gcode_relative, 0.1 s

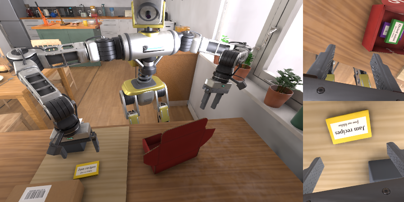R 354 -406 102, 0 0 -100, -17 -99 0, 106. L 398 142 186, 10 -27 -96, -1 -96 27, 60. Base. Camera 738 -285 564, -74 32 -59, 39 92 1

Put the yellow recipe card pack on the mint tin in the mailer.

T1 G91 G1 X8.1 Y-1.5 Z-12.1 A0.0 B0.0 C-0.2 S102.5
